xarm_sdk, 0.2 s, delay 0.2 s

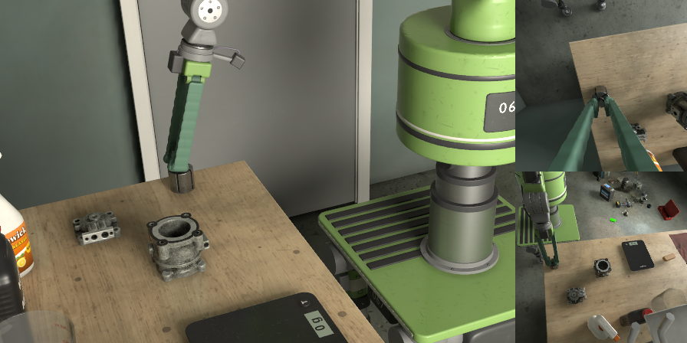R 60 -710 71, 0 -27 -96, 100 -2 0, 14. Camera 1480 -1014 833, -83 28 -49, 35 94 -5
arm.set_servo_cartesian([60.2, -710.0, 70.5, -180.0, 15.6, 89.0])
arm.set_gripper_position(88)

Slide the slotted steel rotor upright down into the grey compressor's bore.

arm.set_servo_cartesian([60.2, -710.0, 86.5, -180.0, 15.6, 90.0])
arm.set_gripper_position(0)
